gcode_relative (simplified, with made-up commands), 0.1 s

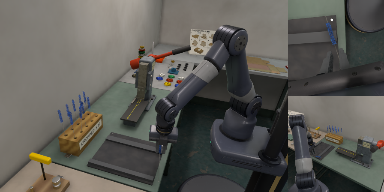R 400 272 50, 3 -13 -99, -98 -18 -1, 18. Base. Camera 330 963 660, 20 -87 -46, -96 -26 6

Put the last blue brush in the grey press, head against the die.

G91 G1 X-0.3 Y-0.1 Z0.0 A0.1 B0.2 C-0.3 S17.7
